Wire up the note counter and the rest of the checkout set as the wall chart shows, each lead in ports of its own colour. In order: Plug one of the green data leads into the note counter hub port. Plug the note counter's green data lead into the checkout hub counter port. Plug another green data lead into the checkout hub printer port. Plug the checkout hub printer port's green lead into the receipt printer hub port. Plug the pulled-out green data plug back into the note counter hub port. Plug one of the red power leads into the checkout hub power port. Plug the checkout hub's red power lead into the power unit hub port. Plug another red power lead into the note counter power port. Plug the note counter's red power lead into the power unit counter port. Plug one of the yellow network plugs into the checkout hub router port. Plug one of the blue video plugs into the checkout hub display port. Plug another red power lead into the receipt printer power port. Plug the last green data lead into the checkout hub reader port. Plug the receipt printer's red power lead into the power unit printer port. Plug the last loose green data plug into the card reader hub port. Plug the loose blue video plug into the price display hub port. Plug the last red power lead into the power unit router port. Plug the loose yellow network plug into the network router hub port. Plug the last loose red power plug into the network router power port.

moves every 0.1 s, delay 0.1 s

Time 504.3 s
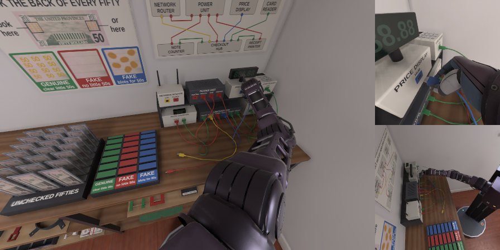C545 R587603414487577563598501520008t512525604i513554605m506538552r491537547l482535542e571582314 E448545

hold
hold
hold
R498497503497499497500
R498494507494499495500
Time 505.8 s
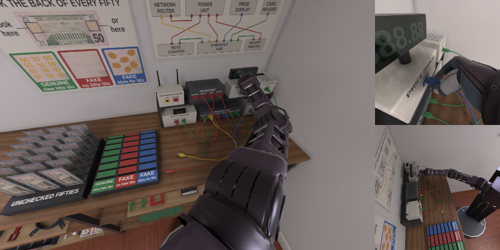C545 R586602419491581558598499518008t512525604i513553605m506538552r491537547l482535542e566574321 E448545

R497499501500501501500t504524490i505476489
Rt505527488i506473487
Rt505529487i506470485
R498500500
Rt505529486
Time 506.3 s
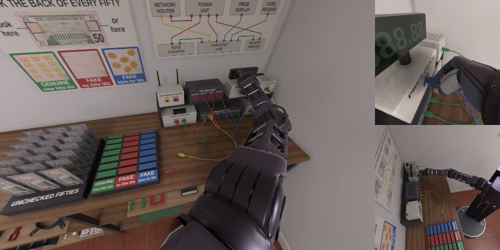C545 R586602419490581558599500517007t512526604i513553605m506538552r491537547l482535542e566574321 E448545

Rt506530485i507470484
R497501501t506531484i507469483
R496502502i507468483
R495502503t506531485
R494501504
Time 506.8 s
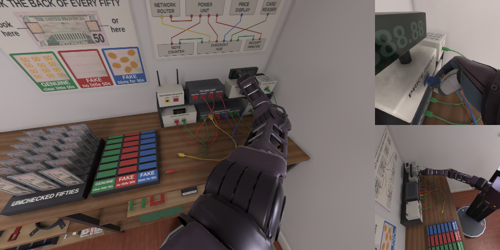C545 R585602420491581558599500517006t512527604i513553605m506538552r491537547l482535542e566573322 E448545

R493501505e498491504
R493501506e497491505
R494501506
R494500507
hold
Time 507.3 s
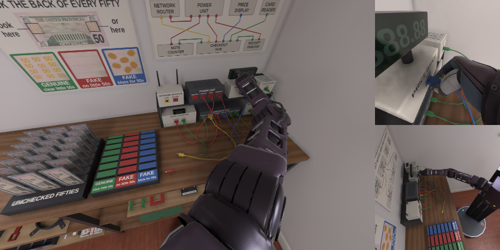C545 R584603421491581558599499516006t511527603i513554605m506538552r491537547l482535542e564571324 E448545

hold
hold
hold
R496500501t505520492i504477491
R498500498t501505499i501494499
R499500498t500498500i500501500
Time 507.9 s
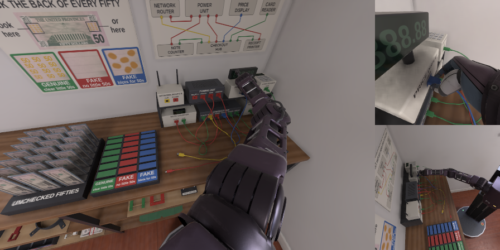C545 R585602421491581558599499516006t512527603i514555606m506538552r491537547l482535542e565571323 E448545

R499500498t499496500i499503500
R499500497t499492500i499505499m500500501r500499501l500500501
R500498496500499500500t500492500i499505499m500499505r500498503l500499503
R500491491t501495501r500498505l501497504
R501484486499497498500i500501500m500500505r500499503l500499503
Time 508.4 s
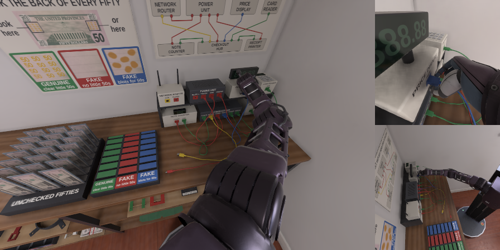C545 R585602419490581558598500518017t511519604i513561605m506537555r491535548l481535544e567573320 E448545

R502483483497492494500i500499500m499500505r500499505l501498503
R502486484495488492500m499500505
R502490484494486490500r500499504l501499502
R502492483494485490500m500500502r500500502
R502495481494485490500l500500501
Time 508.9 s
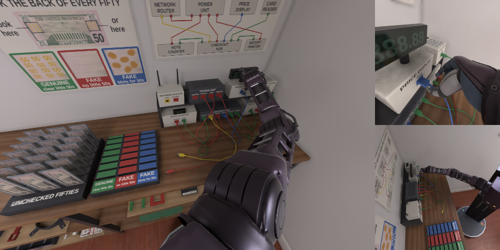C545 R587595411491586550593490535018t512518604i513561605m505536562r491534555l482532548e573578313 E448545

R502497480494485490500l500500501
R503499480495485490500
R503500478496484490500e513507480
R503502477497484490500l500501501e514507476
R503504476497484491500e513507474
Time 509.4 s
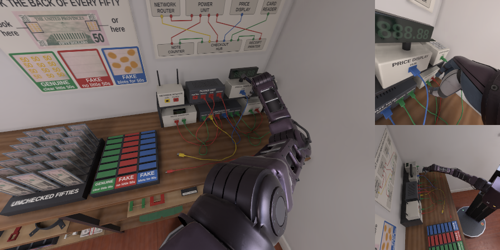C545 R589594400494592540576478561018t512518604i513561605m505536562r491534555l482532549e579583302 E448545

R503506476498483491500
R503507475498483491500
R503508475498484492500e507512473
R502507477498487493500e503514478
R501504485499492496500e500510487
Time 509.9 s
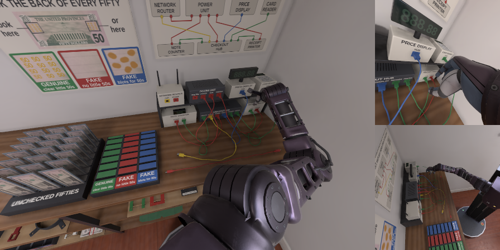C545 R591598387498594535551471581018t512518604i513561605m505536562r491534555l482533550e584588288 E448545

hold
hold
hold
R498500500
hold
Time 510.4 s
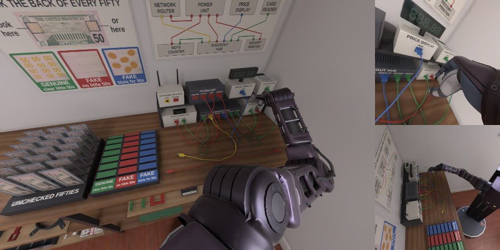C545 R591599385499594534547470583018t512518604i513561605m505536562r491534555l482533550e584589287 E448545

R498499500500500499500 B500500497
B500500487
B500500472
R500500499 B499500457
B499500445
B499500436
